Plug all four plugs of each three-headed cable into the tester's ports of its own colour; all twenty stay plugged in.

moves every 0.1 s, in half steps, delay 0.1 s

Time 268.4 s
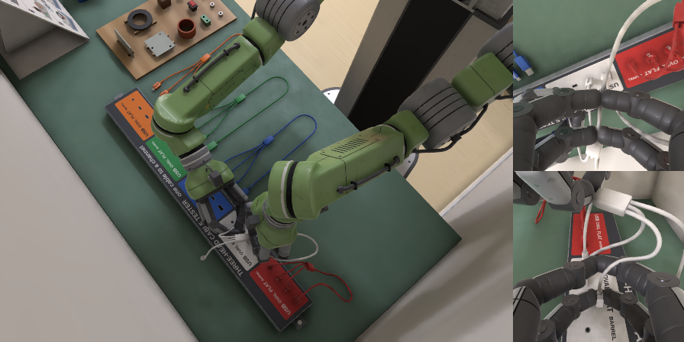C569 R507726308553547429421497439000t518495643i518504643m482509646r482493645e527677405 L517712301488599497523500403000t518508631i518495632m482493632r482506632e587666344

R510500503
Rt501537470
Rt500537470
hold
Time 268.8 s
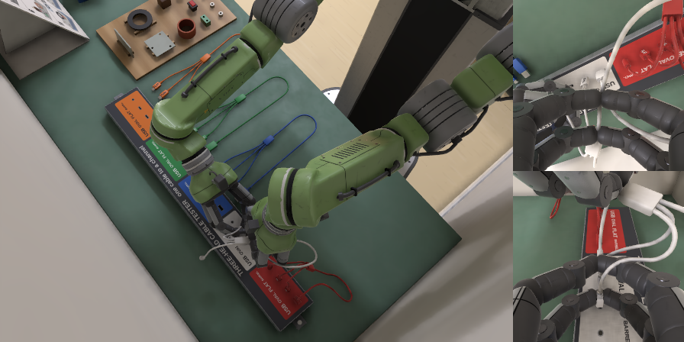C569 R509727309556548433424499436000t519495643i518504643m482509646r482493645e526676404 L517712300488599498520500402000t518508631i518495632m482493632r482506632e588666344

hold
hold
hold
L502498501
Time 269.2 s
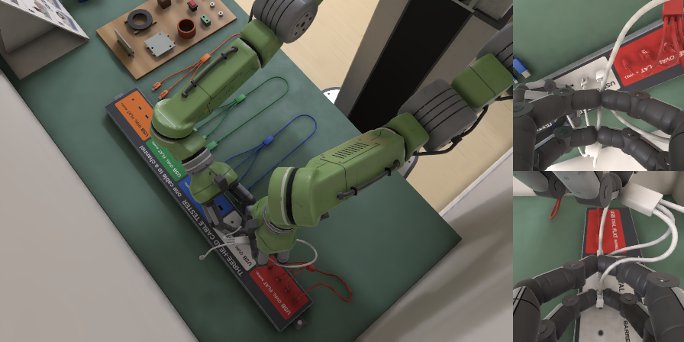C569 R509727309556548433424499436000t518495643i518504643m482509646r482493645e526676404 L517712300488599497520500402000t518508631i518495632m482493632r482506632e587666344

hold
hold
hold
hold
hold
